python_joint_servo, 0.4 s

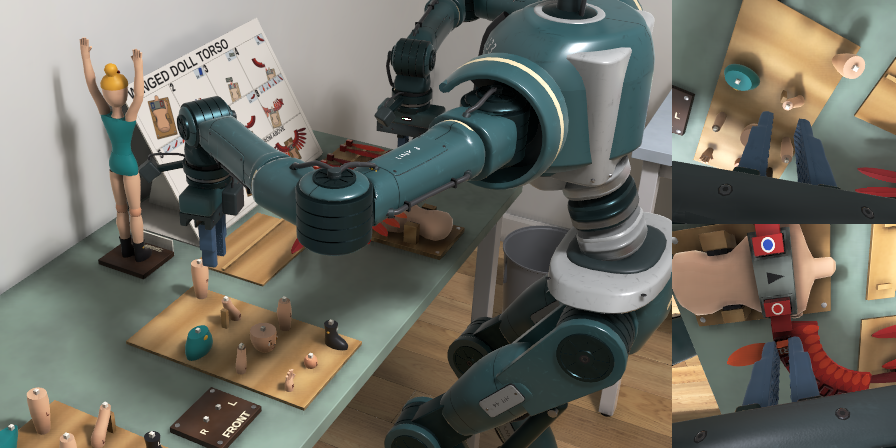R joints 85 29 -95 128 83 -87 4, 299 -63 96, -1 -1 -100, 99 10 -1, 11. L joints 90 80 -91 109 -90 89 -138, 396 399 139, 0 0 -100, 21 -98 0, 22. Torso joints 314. Base. Camera -351 1396 909, 41 -76 -50, -88 -48 1
right.servo_j([1.491, 0.501, -1.666, 2.230, 1.444, -1.514, 0.062])
right.gripper.move(0.011)
left.servo_j([1.579, 1.393, -1.587, 1.910, -1.571, 1.559, -2.411])
left.gripper.move(0.022)
torso.move(0.314)
base.move(0.000, 0.000, 0.000)

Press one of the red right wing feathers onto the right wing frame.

right.servo_j([1.472, 0.498, -1.685, 2.221, 1.415, -1.501, 0.059])
right.gripper.move(0.005)
left.servo_j([1.579, 1.390, -1.588, 1.906, -1.571, 1.559, -2.412])
